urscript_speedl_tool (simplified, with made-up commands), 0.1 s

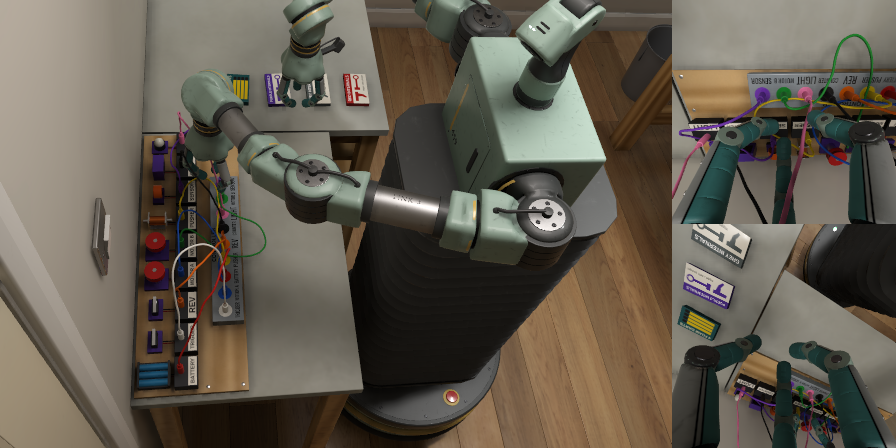R 57 1116 997, 0 100 0, 11 0 -99, 30, tips 0 -37 147, 14 8 147, -14 8 147. L -116 1175 824, -1 100 -4, 59 -3 -81, 30, tips 0 38 147, 14 -8 146, -13 -8 146. Base. Camera 1297, 10 85 52, 99 -12 0

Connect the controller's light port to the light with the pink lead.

right: speedl(in_tool([0.000, 0.000, 0.000, 0.00, 0.00, 0.00]), a=5)
right: rq_move(201)
right: set_thumb([0.000, 0.000, 0.000])
right: set_index([0.000, 0.000, 0.000])
right: set_middle([0.000, 0.000, 0.000])
left: speedl(in_tool([-0.001, 0.001, -0.023, 0.00, 0.00, 0.00]), a=5)
left: rq_move(201)
left: set_thumb([0.000, 0.000, 0.000])
left: set_index([0.000, 0.000, 0.000])
left: set_middle([0.000, 0.000, 0.000])
set_base([0.000, 0.000, 0.00])
